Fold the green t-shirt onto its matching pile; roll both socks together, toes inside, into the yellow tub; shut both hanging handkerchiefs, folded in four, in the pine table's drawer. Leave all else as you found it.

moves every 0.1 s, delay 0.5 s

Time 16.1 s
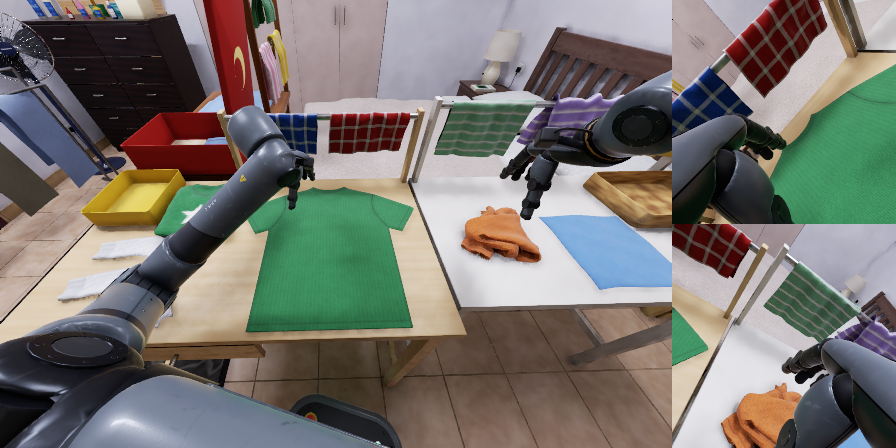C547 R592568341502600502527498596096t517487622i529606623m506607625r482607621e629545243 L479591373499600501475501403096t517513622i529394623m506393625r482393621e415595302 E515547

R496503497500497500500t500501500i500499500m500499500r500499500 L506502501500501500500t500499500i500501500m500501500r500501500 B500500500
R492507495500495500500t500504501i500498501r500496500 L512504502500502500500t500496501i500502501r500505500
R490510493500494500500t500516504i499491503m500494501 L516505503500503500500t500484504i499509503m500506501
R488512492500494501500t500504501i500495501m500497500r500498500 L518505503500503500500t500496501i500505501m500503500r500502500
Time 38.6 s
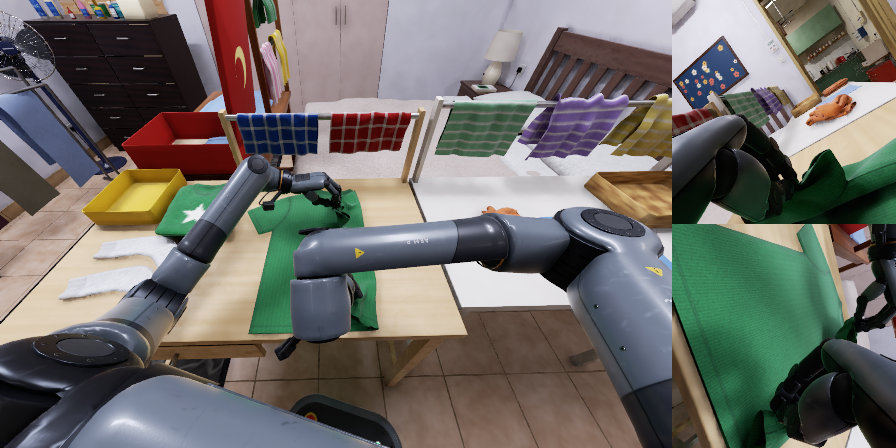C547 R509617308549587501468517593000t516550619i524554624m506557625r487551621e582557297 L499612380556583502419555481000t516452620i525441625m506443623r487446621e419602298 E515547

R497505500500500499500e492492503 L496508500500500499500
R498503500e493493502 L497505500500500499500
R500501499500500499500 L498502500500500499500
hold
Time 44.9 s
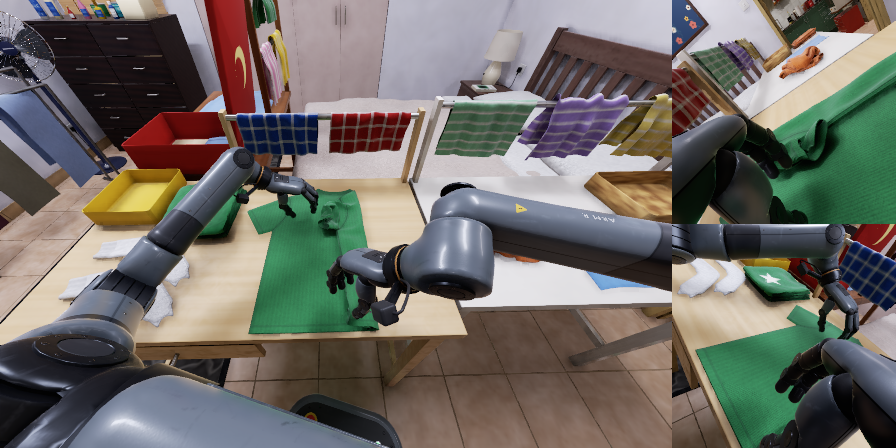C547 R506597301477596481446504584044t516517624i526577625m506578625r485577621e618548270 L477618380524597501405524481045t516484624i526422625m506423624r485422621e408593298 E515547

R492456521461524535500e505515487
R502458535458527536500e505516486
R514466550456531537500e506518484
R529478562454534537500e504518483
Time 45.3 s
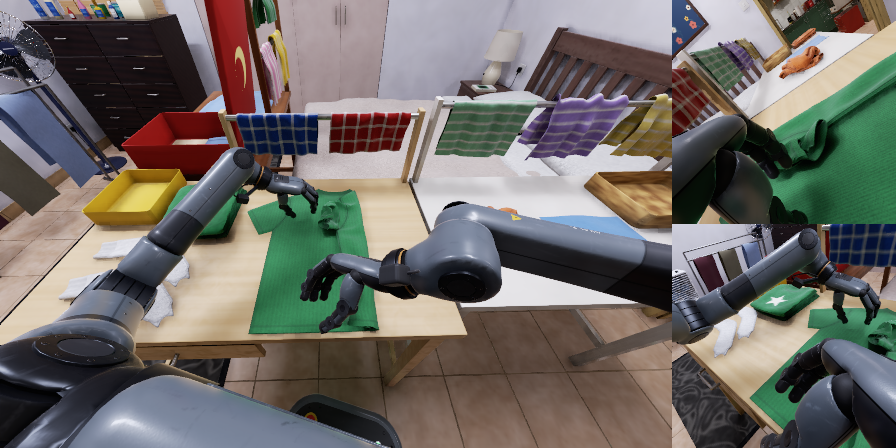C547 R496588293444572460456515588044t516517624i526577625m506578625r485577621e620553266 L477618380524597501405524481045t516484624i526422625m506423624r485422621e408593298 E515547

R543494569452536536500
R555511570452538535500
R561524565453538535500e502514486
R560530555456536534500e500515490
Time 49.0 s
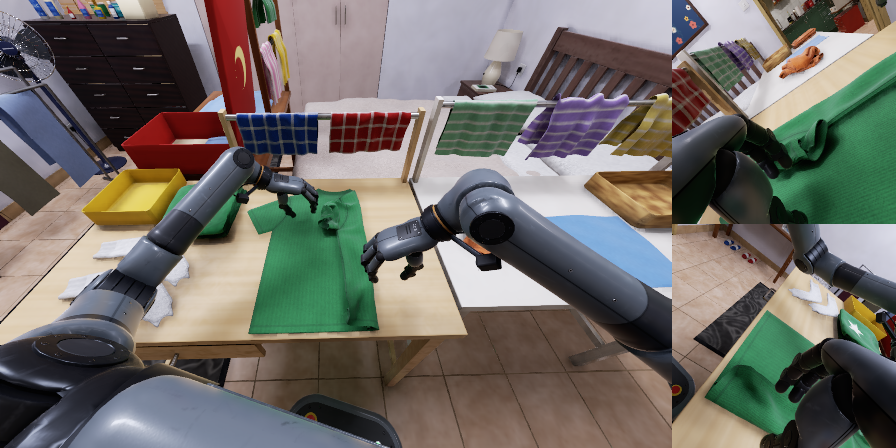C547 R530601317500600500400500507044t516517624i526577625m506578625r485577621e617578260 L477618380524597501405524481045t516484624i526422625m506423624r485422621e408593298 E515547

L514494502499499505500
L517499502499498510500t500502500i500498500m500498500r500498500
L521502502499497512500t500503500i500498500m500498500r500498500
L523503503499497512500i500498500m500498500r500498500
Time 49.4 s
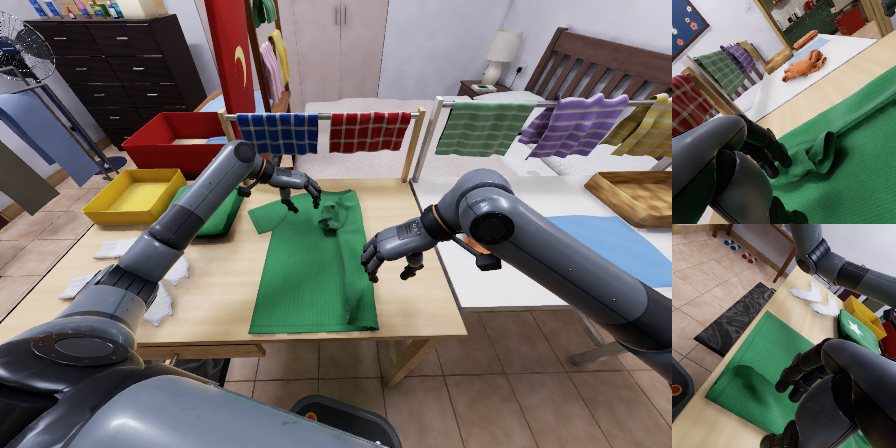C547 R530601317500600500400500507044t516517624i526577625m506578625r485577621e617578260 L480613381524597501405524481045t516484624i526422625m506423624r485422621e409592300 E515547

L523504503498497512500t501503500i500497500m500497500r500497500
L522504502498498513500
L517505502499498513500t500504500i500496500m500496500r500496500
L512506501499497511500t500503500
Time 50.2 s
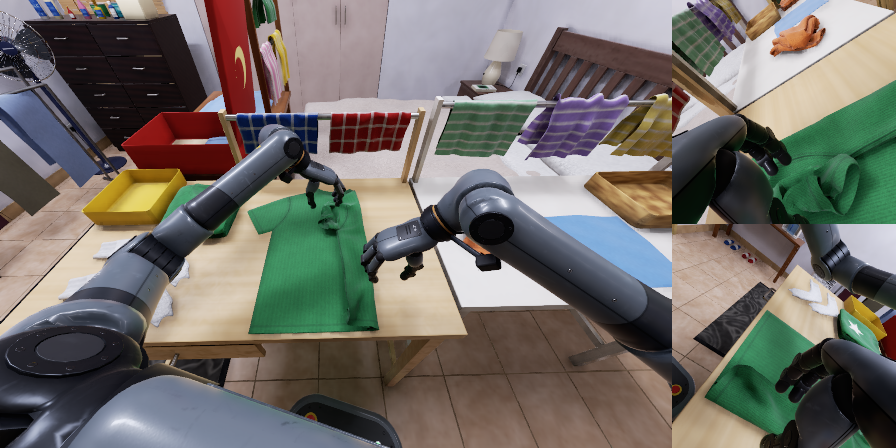C547 R530601317500600500400500507044t516517624i526577625m506578625r485577621e617578260 L495612383497600498403497475054t517489624i527418625m506418624r484417621e419585313 E515547

L501512500
L501511500
L500509500
L500506499
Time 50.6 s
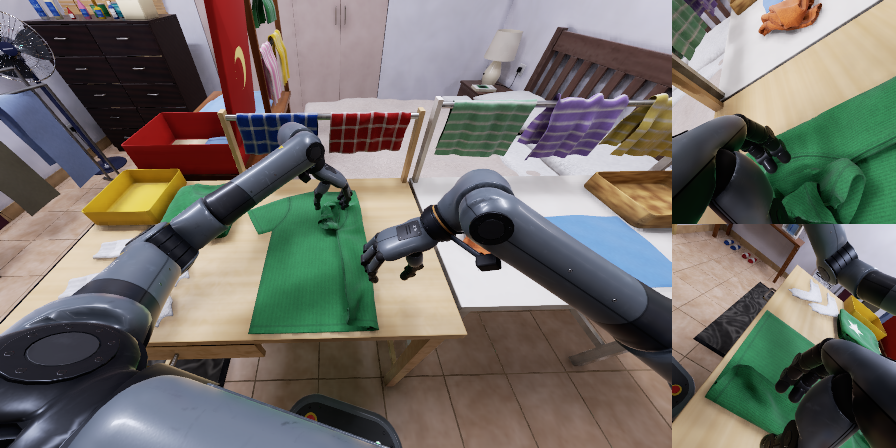C547 R530601317500600500400500507044t516517624i526577625m506578625r485577621e616578260 L499615383486599496405486472060t517491624i527415625m506415624r484415621e424584316 E515547

L499503499
L497500499
L495499499
L492500498
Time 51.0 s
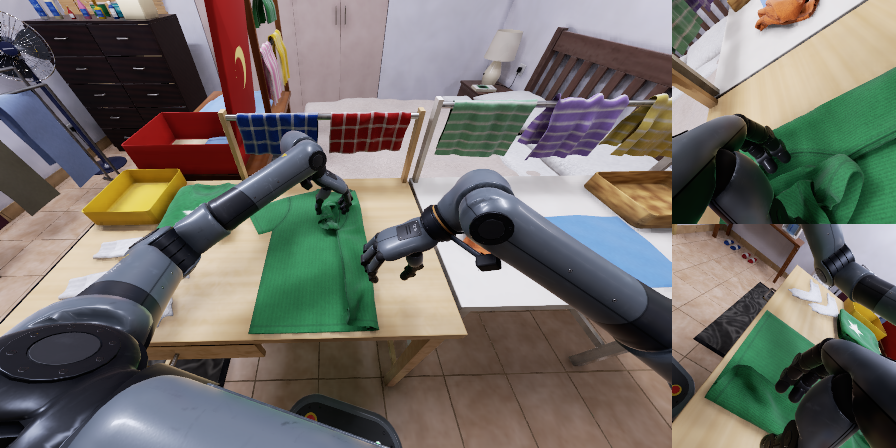C547 R530601317500600500400500507044t516517624i526577625m506578625r485577621e617578260 L499620383486599496405486472060t517491624i527415625m506415624r484415621e425585315 E515547

L490500497
L488500497
L486500497
L485500497
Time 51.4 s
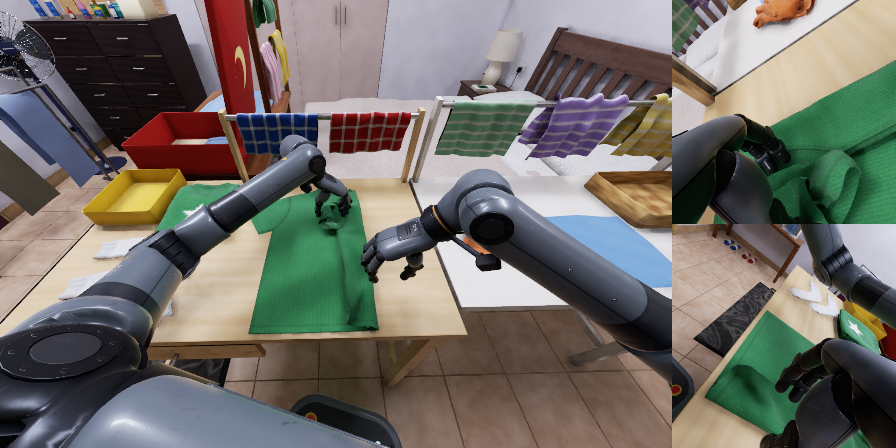C547 R530601317500600500400500507044t516517624i526577625m506578625r485577621e617578260 L498622383486599496405486472060t517491624i527415625m506415624r484415621e424586315 E515547

L483500496
L483500496
L483501496
L483500497
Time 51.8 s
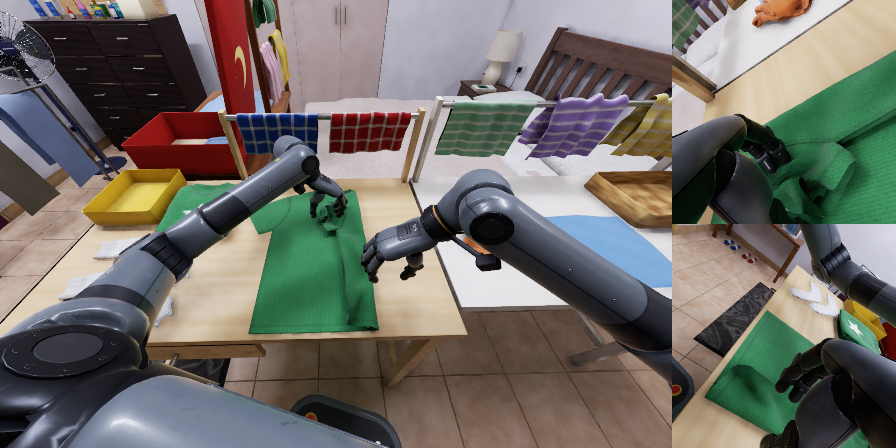C547 R530601317500600500400500507044t516517624i526577625m506578625r485577621e617578260 L494622382486599496405486472060t517491624i527415625m506415624r484415621e421586313 E515547

L483500496
L483500497
L484500497
L486500498
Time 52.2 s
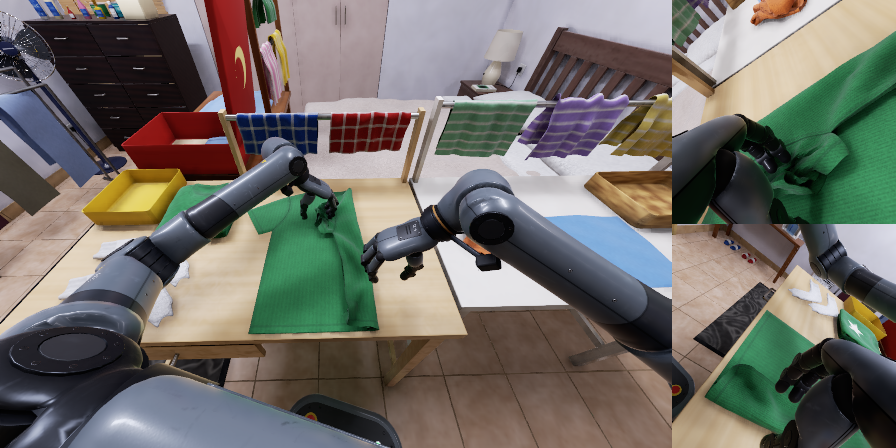C547 R530601317500600500400500507044t516517624i526577625m506578625r485577621e617578260 L487622380486599496405486472060t517491624i527415625m506415624r484415621e415586310 E515547

L487500498
L488500499
L489497499
L490493500
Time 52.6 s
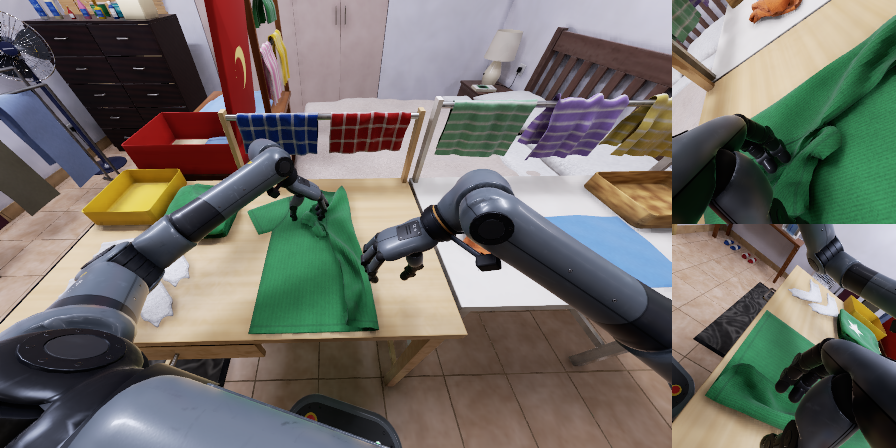C547 R530601317500600500400500507044t516517624i526577625m506578625r485577621e617578260 L480622379486599496405486472060t517491624i527415625m506415624r484415621e410586306 E515547

L491490500
L491488500
L493490500
L496492499
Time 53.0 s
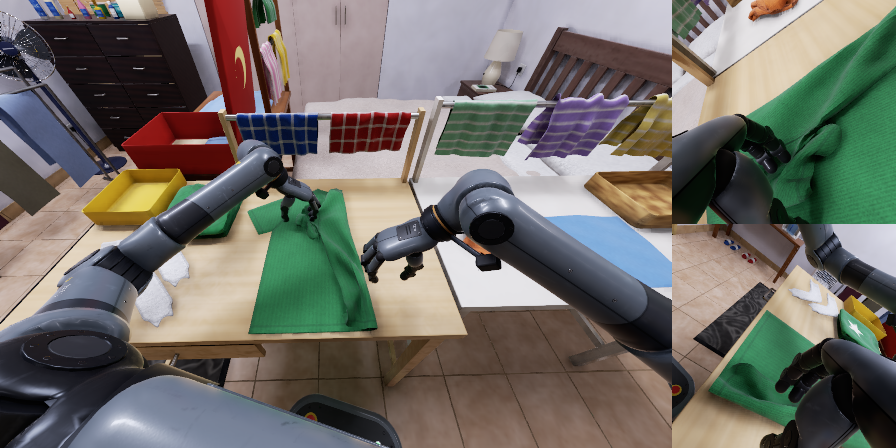C547 R530601317500600500400500507044t516517624i526577625m506578625r485577621e617578260 L474622378486599496405486472060t517491624i527415625m506415624r484415621e407585304 E515547

hold
L499499500
hold
hold
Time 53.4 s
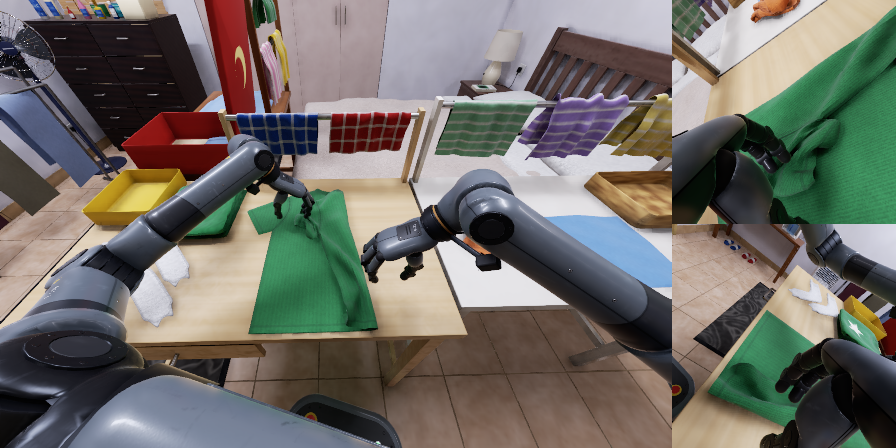C547 R530601317500600500400500507044t516517624i526577625m506578625r485577621e617578260 L470618378486599496405486473060t517491624i527415625m506415624r484415621e405583303 E515547

L503500501500502498500
L506500502501504496500i500501500m500501500r500501500
L510500503501505495500
L513500504501505495500
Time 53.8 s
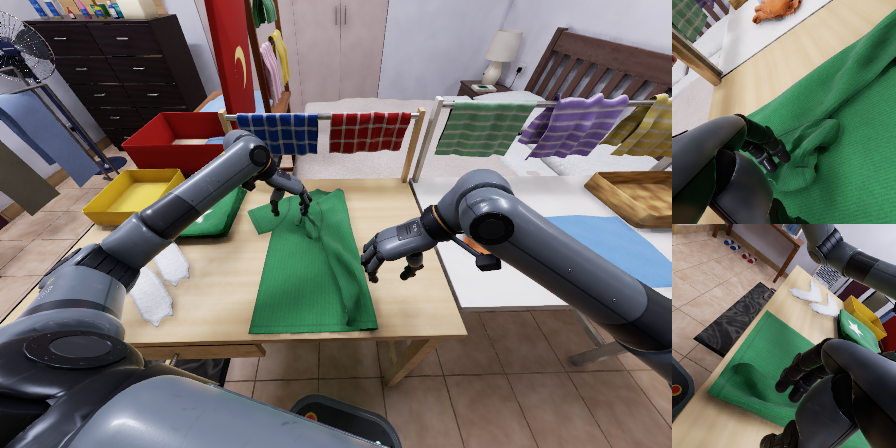C547 R530601317500600500400500507044t516517624i526577625m506578625r485577621e617578260 L468616378486599496405486473060t517491624i527415625m506415624r484415621e404582303 E515547

L515500506501505496500
L517501506501505496500t500499500i500501500
L516501506501505496500
L515501505501505495500
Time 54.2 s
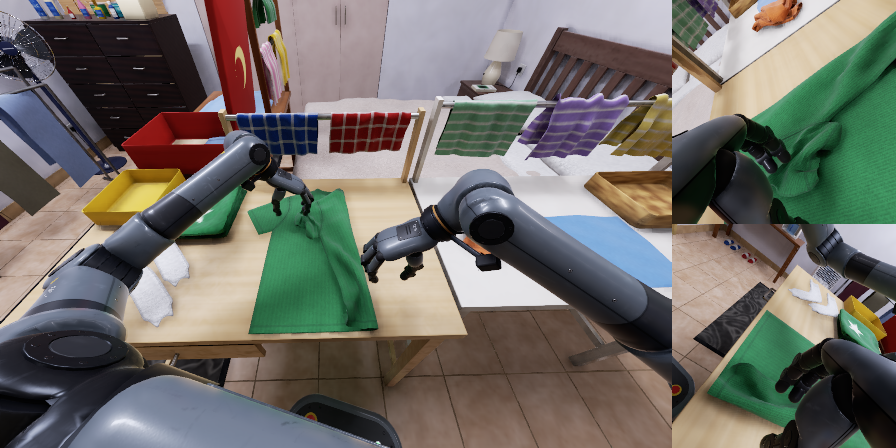C547 R530601317500600500400500507044t516517624i526577625m506578625r485577621e617578260 L470616379490599497403490476060t517492624i527415625m506415624r484415621e405583303 E515547

L512502503501505495500
L508502502501504496500
L504503501501503498500
L502505500
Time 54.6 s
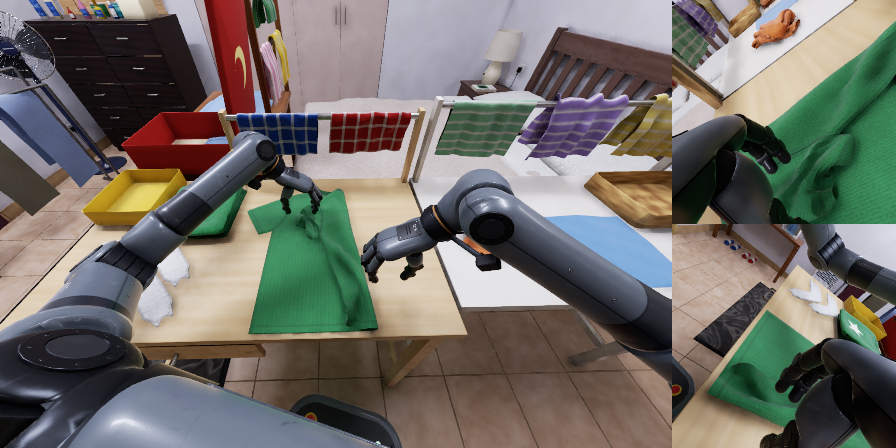C547 R530601317500600500400500507044t516517624i526577625m506578625r485577621e617578260 L477617381497600499401497484059t517491624i527416625m506416624r484415621e409584306 E515547

L501508500
L501510500
L501511500
L500510500
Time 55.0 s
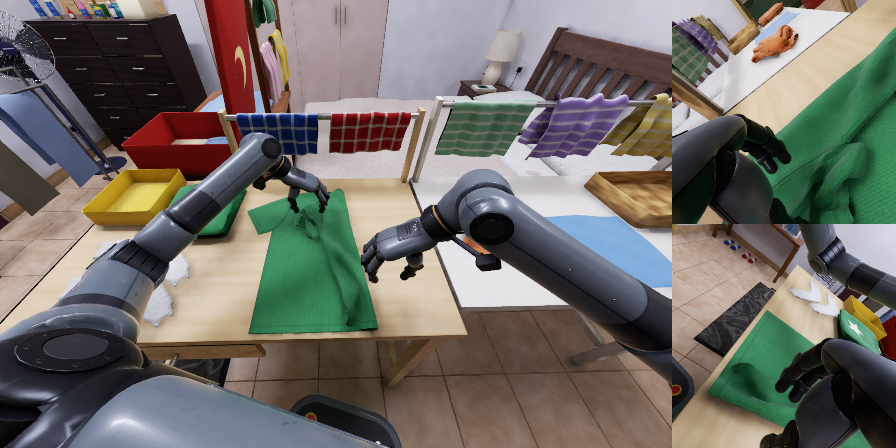C547 R530601317500600500400500507044t516517624i526577625m506578625r485577621e617578260 L482617383503600500400503491059t517491624i527416625m506416624r484415621e413586308 E515547

L500507500
L500505500
hold
hold
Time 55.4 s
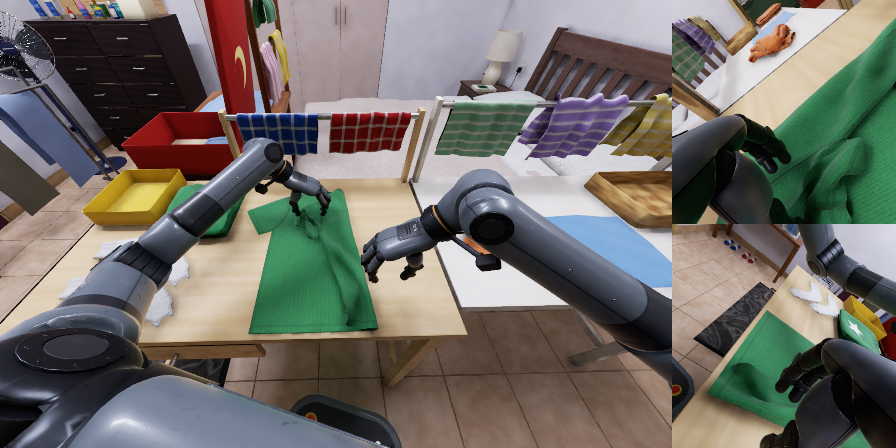C547 R530601317500600500400500507044t516517624i526577625m506578625r485577621e617578260 L483621383503600501400503491059t517491624i527416625m506416624r484415621e413587308 E515547

hold
Li500499500
L502500500t500502500i500498500m500498500r500498500
L503500500t500503500i500497500m500497500
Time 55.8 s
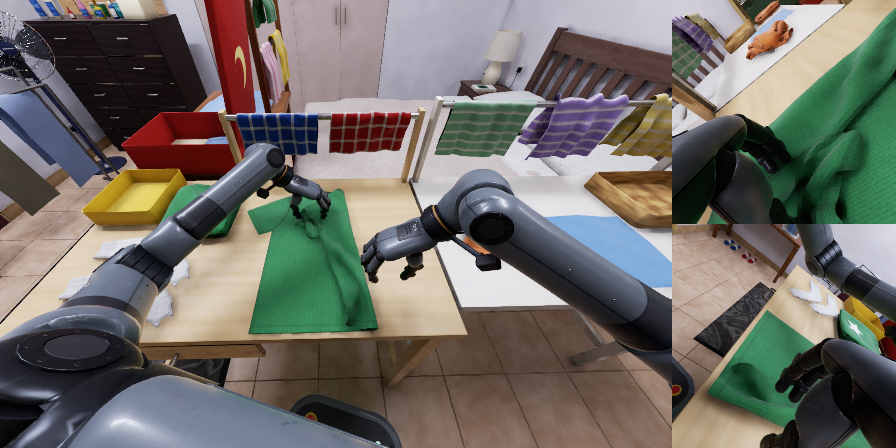C547 R530601317500600500400500507044t516517624i526577625m506578625r485577621e617578260 L483624383503600501400503491059t517491624i527416625m506416624r484415621e414588307 E515547

L503501500t500505500i500496500m500496500r500496500
L503501500t500504500r500498500
L503500500t500506500i500496500m500496500r500496500
L502500500m500497500
L502500501t500507499i500496500m500496500r500495500
L502500501i500497500m500497500
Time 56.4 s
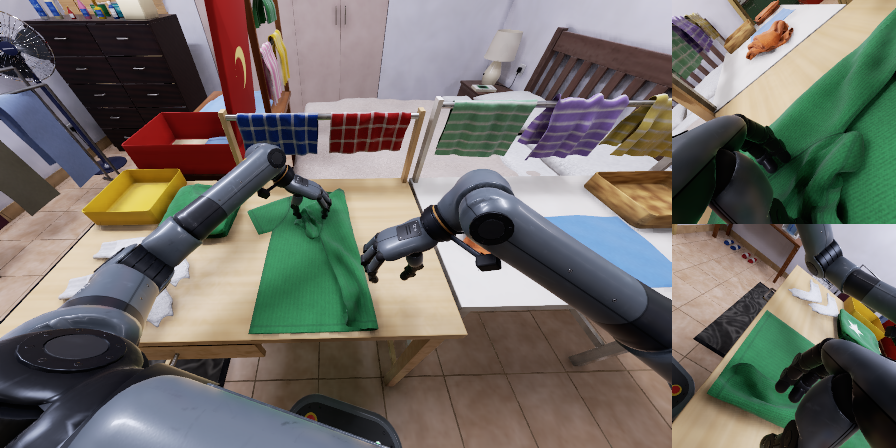C547 R530601317500600500400500507044t516517624i526577625m506578625r485577621e617578260 L483624383503600501400503491062t517493624i527415625m506414624r484414621e414588307 E515547

L502501500t500507499i500496500m500495500r500496500
L503500500m500497500
L503500500t500506500i500495500m500495500r500496500
L502500500t500503500i500497500m500497500
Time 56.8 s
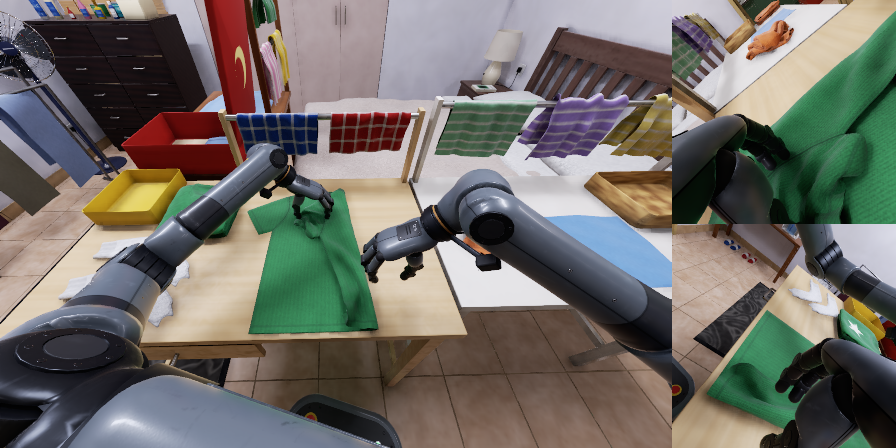C547 R530601317500600500400500507044t516517624i526577625m506578625r485577621e617578260 L484624383503600501400503491072t517498624i527410625m506410624r484410621e415588308 E515547

L502500500i500496500m500495500r500496500
L503500500t501501500i500497500r500496500
L503500500t501502500i500496500m500496500r500495500
L503500500i500498500r500498499
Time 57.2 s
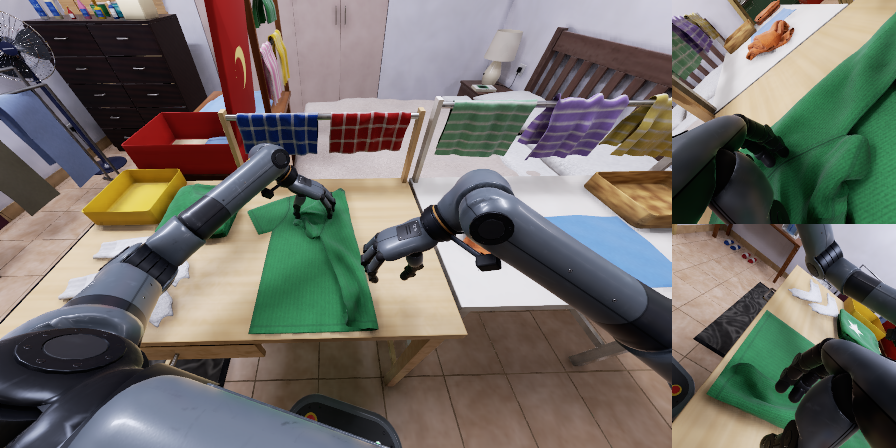C547 R530601317500600500400500507044t516517624i526577625m506578625r485577621e617578260 L486624383503600501400503491083t517505623i528406625m506405624r483405621e416588308 E515547

L503500500t500503499i500497499m500496500r500496499
L503500500t500501499i500498500m500498500r500498500
L503500500t500504498i500496499m500495500r500495500
hold
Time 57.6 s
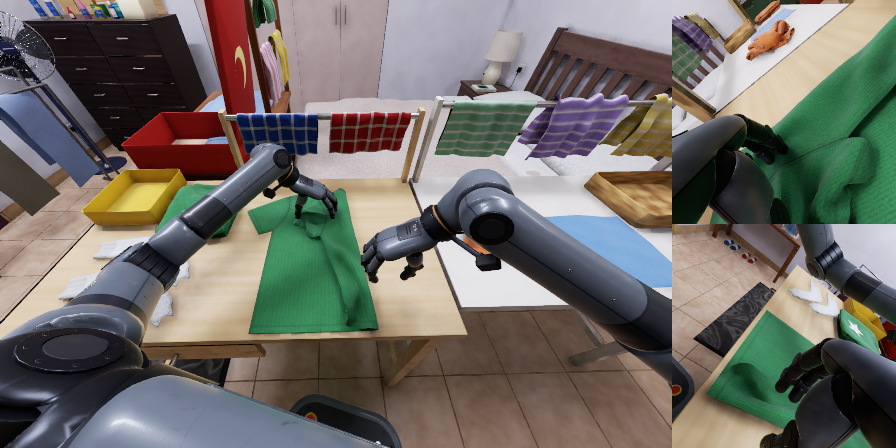C547 R530601317500600500400500507044t516517624i526577625m506578625r485577621e617578260 L487624383503600501400503491092t517509623i528401625m506400625r483401622e416588309 E515547

L501500500t500502500
Lt500499501
hold
hold
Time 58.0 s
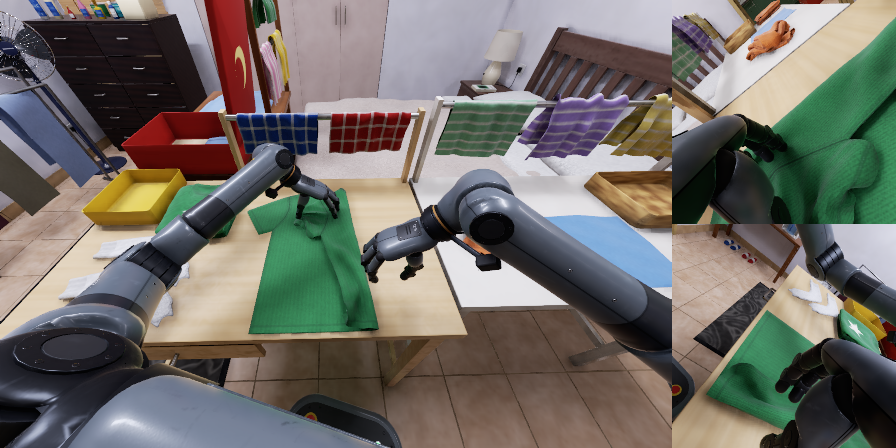C547 R530601317500600500400500507044t516517624i526577625m506578625r485577621e617578260 L488624383503600501400503491096t517512622i529397624m506397625r482396621e417588309 E515547

hold
L501498500500500502500
L501497500499500505500
L501496500499500507500
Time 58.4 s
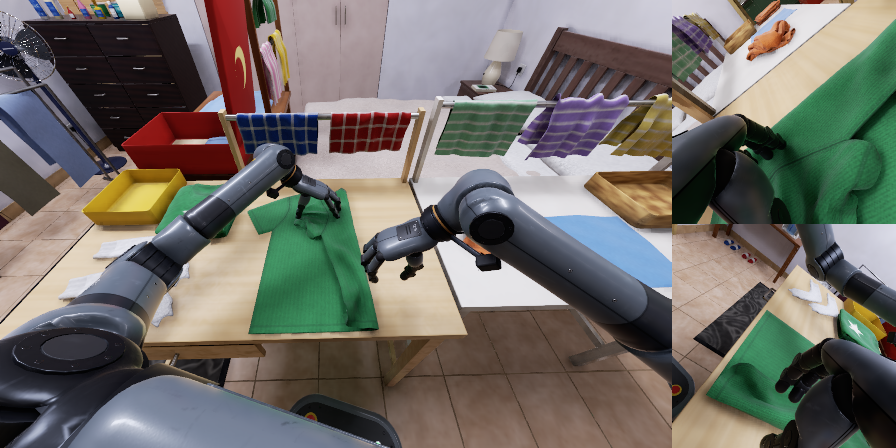C547 R530601317500600500400500507044t516517624i526577625m506578625r485577621e617578260 L488624383503600501400503491096t517515621i529394624m506393625r482393621e417589309 E515547

L501496500500500507500
L502496501500500507500
L502497500499500507500
L503498500
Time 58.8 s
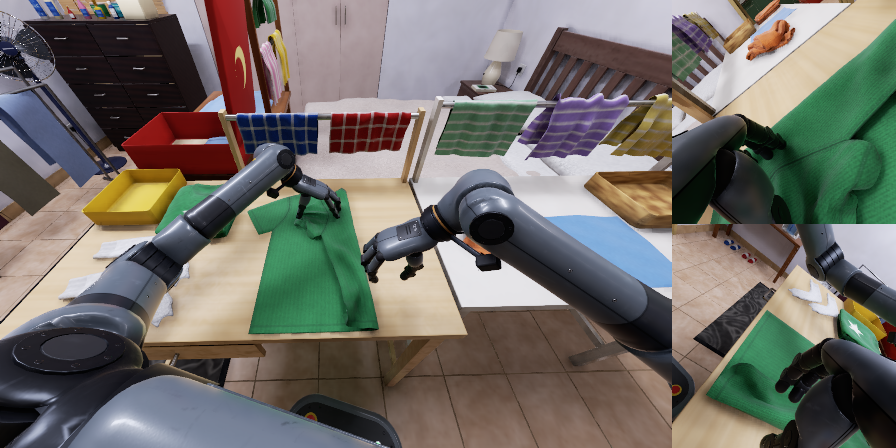C547 R530601317500600500400500507044t516517624i526577625m506578625r485577621e617578260 L489624383502600501400502491096t517513622i529394624m506393625r482393621e417588309 E515547

L504499500
L506500501
L507500501
L509500501
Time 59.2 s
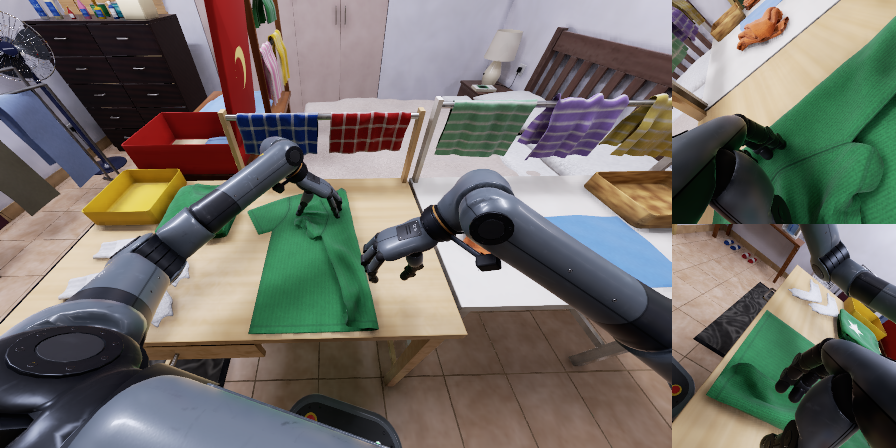C547 R530601317500600500400500507044t516517624i526577625m506578625r485577621e617578260 L489623383491600500401491491096t517513622i529394624m506393625r482393621e419586312 E515547

L511500501
L511500501
L510499501
L509500501
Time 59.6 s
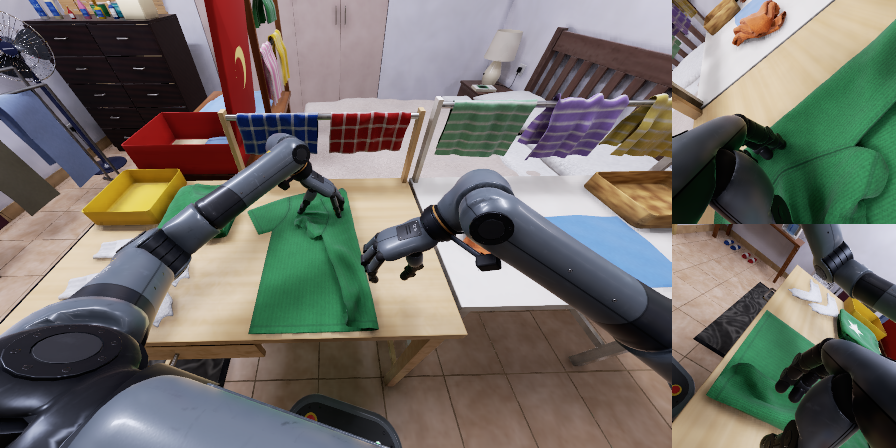C547 R530601317500600500400500507044t516517624i526577625m506578625r485577621e617578260 L491622384488599499401488491096t517513622i529394624m506393625r482393621e421585314 E515547

L509500501
L507500501
L504500500
hold
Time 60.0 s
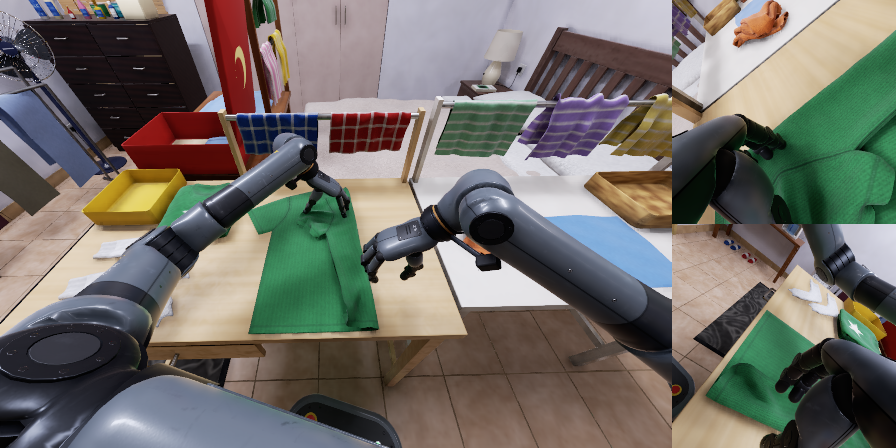C547 R530601317500600500400500507044t516517624i526577625m506578625r485577621e617578260 L495622384488599499401488491096t517513622i529394624m506393625r482393621e424585315 E515547

hold
L500500500
hold
L500499500t500497501i500502501m500503500r500503500
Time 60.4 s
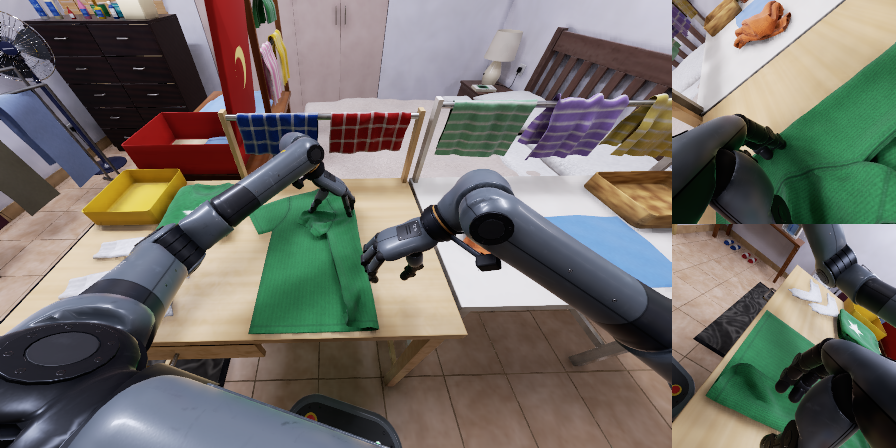C547 R530601317500600500400500507044t516517624i526577625m506578625r485577621e617578260 L499622385488599499401488491096t517513622i529394624m506393625r482393621e427585317 E515547

R499502499500499501500 L501496501t500495501m500501500r501506500
R498503499m500499500 L501492501t500486503i500507502m500504500r501506500
R498504500500499501500 L501489502t500497501i500503501m500504500r500503500
R497504500500499502500i500499500r500499500 L502486503t500492501i500502500m500503500r500503500
R497505499500499502500 L503487503t500483501i500506501m500505500r500503500
R497506499t500501500 L503491503t500498499i500501499r500505500
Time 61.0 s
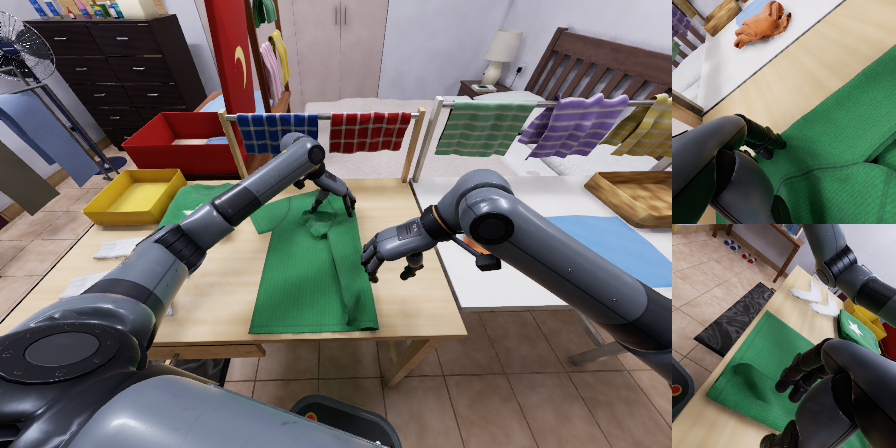C547 R530601317500600500400500507044t516517624i526577625m506578625r485577621e617578260 L499622384488599499401488491096t517512622i529395624m506394625r482394621e427585317 E515547

R496506499500499501500 L503496503i500501499m500505500
R496506499500499502500i500499500m500499500r500499500 L504499504t500505499m500505500r500505500
R496507499500499502500 L506500504i500503499m500505500
R495508499500499502500 L507501505t500496500i500504500m500505500r500505500
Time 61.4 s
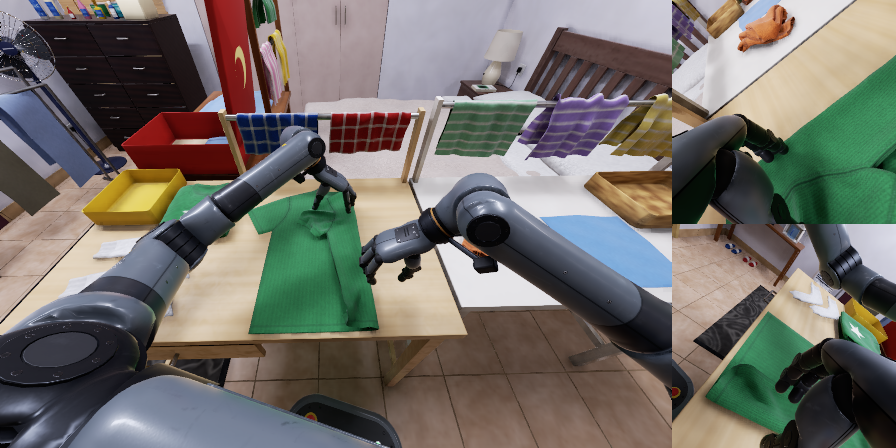C547 R529603317498600500400498505043t516517624i526577625m506577625r485577621e616580259 L500617385488599499401488491088t517504624i528401626m506398625r483400621e428583318 E515547

R495508499t500501500 L507501506i500504500m500505500
R495507499500499501500i500499500r500499500 L507501507501500499500t500497500m500501500r500505500
R495507499500499502500m500499500 L508501507t500486500i499509500m500504500
R495508499500499502500 L508501507t500497500i500504500m500505500r500504500
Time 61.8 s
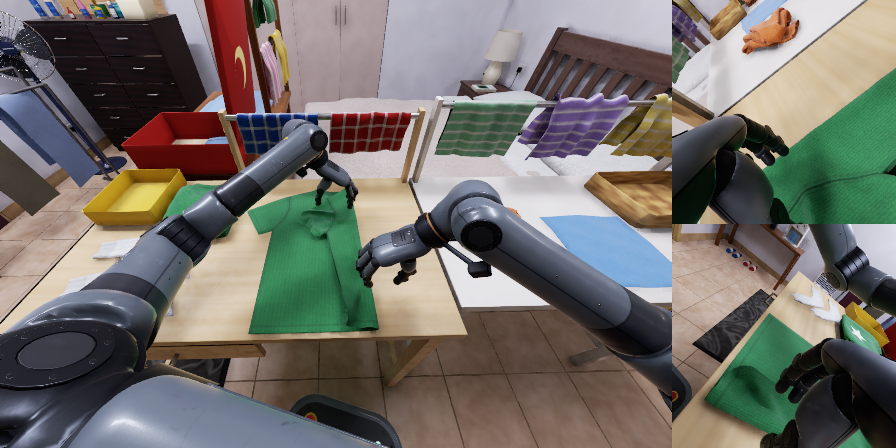C547 R527606316496600500400496504042t516517624i526576625m506576625r485576621e616581259 L501615387488599499401488491079t517500624i528404625m506404625r483405621e430582320 E515547

R496508499500499502500t500501500 L509501507500500499500t500498500i500504500m500505500r500504500
R496507499i500499500r500499500 L509502506t500499500i500504500m500505500r500505500
R496507499501499501500m500499500 L509501506m500505500r500504500
R496507499501499502500t500501500 L508501506i500504500m500505500r500505500
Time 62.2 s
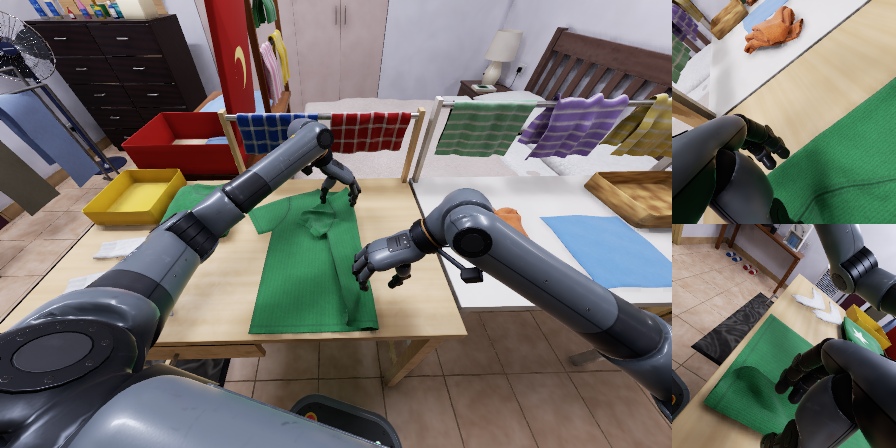C547 R525609316494600500400494502041t516518624i526575625m506576625r485576621e614583259 L504616389489599499401488491071t517496624i528409625m506409625r484411621e433581321 E515547

R496506499500499502500 L507501506t500497500i500505500m500505500
R496505499i500499500r500499500 L507501505501500499500i500505500m500505500r500505500
R496505499500499501500t500501500 L506501504t500497500i500505500m500505500r500504500
R497505499500499502500 L504501504t500497500i500505500m500505500r500505500
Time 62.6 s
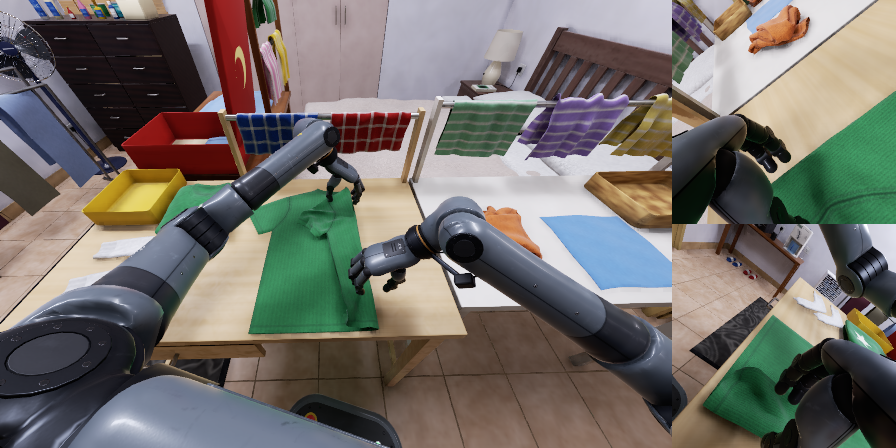C547 R523612316491600499400491501039t517518624i526574625m506575625r485575621e613586258 L508616393490599499401490491059t517490624i527415625m506415625r484416621e438580323 E515547

R498504499500499502500t500501500m500499500 L503500503500500499500t500496500i500504500m500504500r500504500
R498503500500499502500 L502500501t500496500i500503500
L501500500i500502500
Lt500491498i500506499m500503499
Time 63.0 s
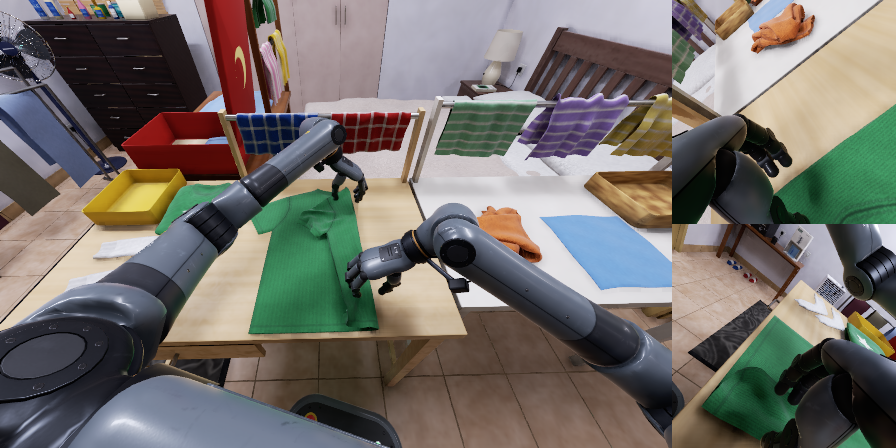C547 R521615315489599500401489500038t517519624i526573625m506574625r485574621e612587258 L512617395490600499401490491049t517487624i526421625m506421625r485421621e442578324 E515547

R500500499 Lt500498500i500500499m500501500
Li500499500m500499500
hold
Lm500499500
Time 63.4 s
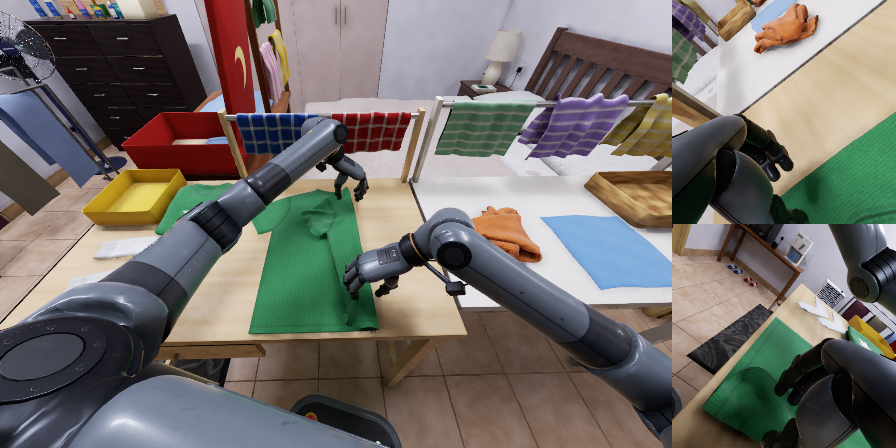C547 R520617315486599500401486498036t517520624i526573625m506573625r485573621e612589257 L513617396491600499401491491040t517483624i526426625m506427625r485426621e444578325 E515547

R500501501 L500501500
R499503504500499499500 L500504500
R499506506500498498500 L501507499500500499500
R498509508500498498500 L501510499
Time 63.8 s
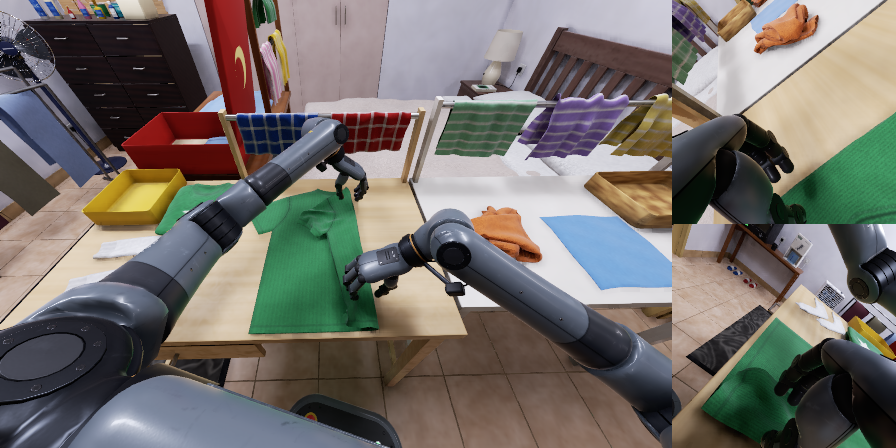C547 R520617315486599500401486498036t517520624i526573625m506573625r485573621e612589257 L513617396491600500401491491034t517479624i526428624m506428624r485427621e444578325 E515547

R498510508500499498500 L501510499
R499509507501499498500 L501509499500500499500
R500508504501499498500 L501508499
R500505502 L500506500
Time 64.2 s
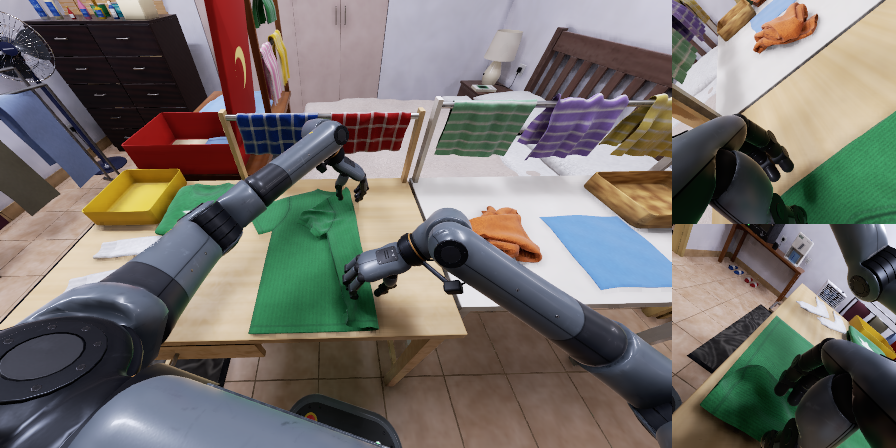C547 R520618316487599499401487497036t517520624i526573625m506573625r485573621e611589258 L513618396491600500401491491036t517480624i526427625m506427624r485427621e444578325 E515547

R500504500 L500504500
R500503500 L500503500
R500503500 L500503500
hold
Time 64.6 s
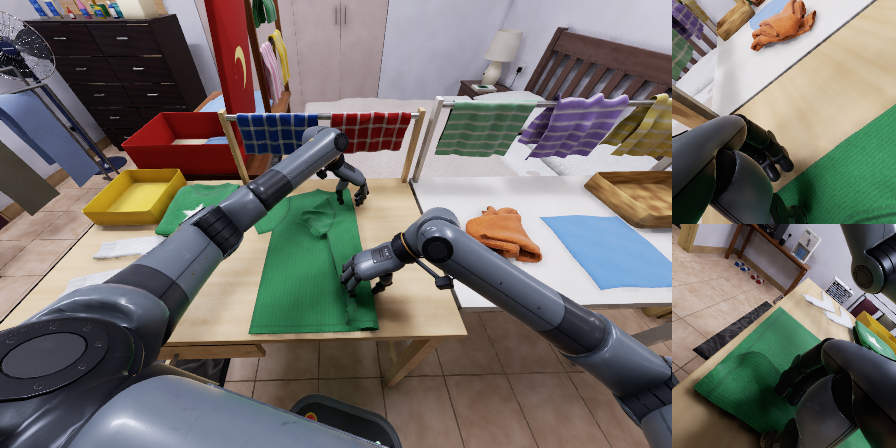C547 R519622319490599500401490495036t517520624i526573625m506573625r485573621e609589261 L514623396493600499401493491036t517480624i526427625m506427624r485427621e444580324 E515547

R500504499 L500502500
hold
Lt500500499
Li500499500
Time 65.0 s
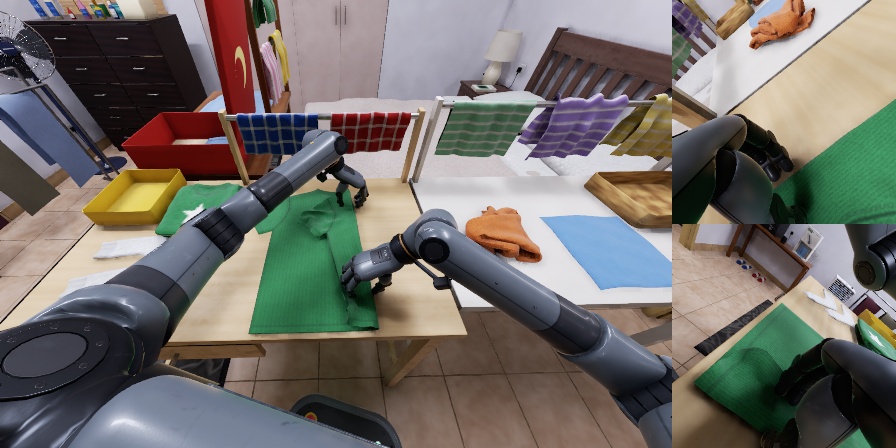C547 R519624320491600500401491495036t517520624i526573625m506573625r485573621e609590261 L514624396493600499401493491036t517480624i526427625m506427624r485427621e445581323 E515547

hold
R500503500 Lt499500500
R500502500 L500501500500500499500
R500501500t501503500i500497500m500499500r500495500 L501501500500500498500i500500501r500504500
R501501500t501511498i499493499m500497499r501493500 Lt501492499i500504499m500502499r501506500
Rt502522495i499488497m500493498 L502500501t502483497i499509498m500505499
R502501500t503531489i499482495m500490497r500496500 Lt503473492i499515496m500508498r500503500
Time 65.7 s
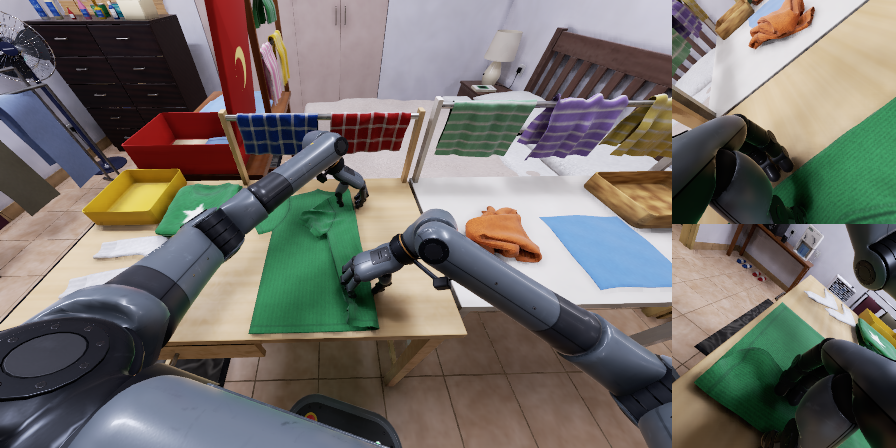C547 R519624320491600500401491495036t516520624i526573625m506573625r485573621e609590261 L514625396493600500401493491036t517480623i526427625m506427624r485427621e445581323 E515547

R502500500t503526490i499484495m500490498r500497500 L503500500t502475492i499514496m500509498r500503500
R502500500t501513495i499490497m500493499r500496500 Lt502479491i499513496m500509498r500504500
R502500500m500495499r500495500 L502500500t502485494i499511497m500508499r500505500
R502500500t501507498i499491498m500496500r500495500 L502500500t502487495r500505500
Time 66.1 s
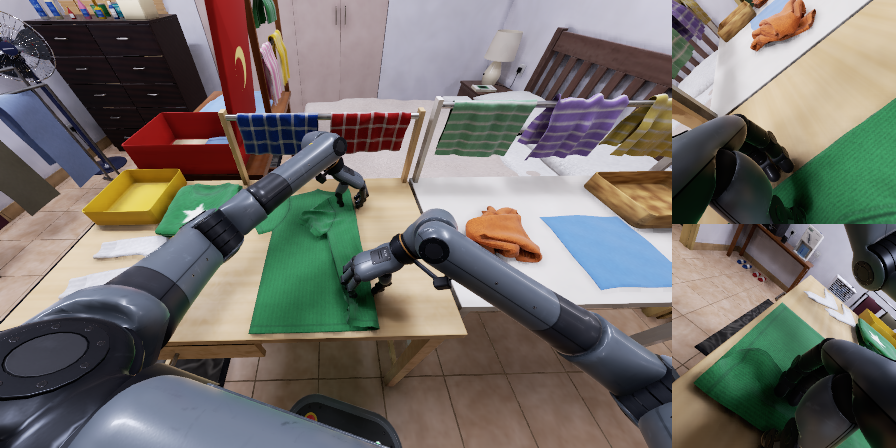C547 R520624320491600500401491495031t517524623i526570625m506572624r485569621e609590261 L514625396495600500401495491034t516479623i526429625m506427624r485430621e445581323 E515547

R502500500r500496500 L502500500t502485494i499513496m500506499r500504500
R502500500t500505499i499492498r500497500 L502500500t501487495r500504500
R502500500t501509497i499490497m500496499r500497500 L502500500t501486494i499513496m500506498r500504500
R502501500t501508497r500497500 L502500501t501488495
